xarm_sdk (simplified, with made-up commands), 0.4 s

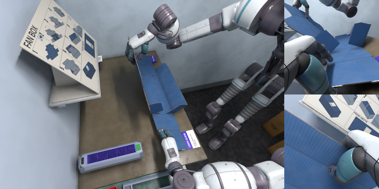R 682 -368 327, 14 -5 -99, 93 -32 15, 0, tips 20 56 148, 32 72 154, 6 73 154. L 734 9 54, -14 -52 -84, 22 81 -54, 84, tips 21 -5 153, 30 -110 155, 6 -110 155. Base. Camera 967 204 846, -29 -54 -79, -86 51 -3
right.set_servo_cartesian([681.7, -368.2, 326.9, 171.2, -0.1, 71.0])
right.set_gripper_position(0)
right.move_thumb(19.7, 56.2, 148.4)
right.move_index(31.6, 72.1, 153.6)
right.move_middle(5.6, 73.1, 154.3)
left.set_servo_cartesian([733.7, 8.7, 54.2, -147.1, 0.0, 165.1])
left.set_gripper_position(603)
left.move_thumb(21.5, -5.1, 153.3)
left.move_index(30.0, -109.9, 154.8)
left.move_middle(5.9, -109.9, 154.6)
base.move(0.0, 0.0, 0.0)

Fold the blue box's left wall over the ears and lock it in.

right.set_servo_cartesian([680.3, -367.6, 299.5, 171.1, -0.2, 71.0])
right.move_thumb(24.7, 78.1, 138.1)
right.move_index(29.7, 52.9, 145.3)
right.move_middle(6.6, 61.3, 148.4)
left.set_servo_cartesian([706.1, -3.2, 82.2, -155.3, 0.0, 179.7])
left.set_gripper_position(600)
left.move_thumb(21.6, -5.5, 153.4)
left.move_index(30.0, -109.8, 154.8)
left.move_middle(5.9, -109.8, 154.6)
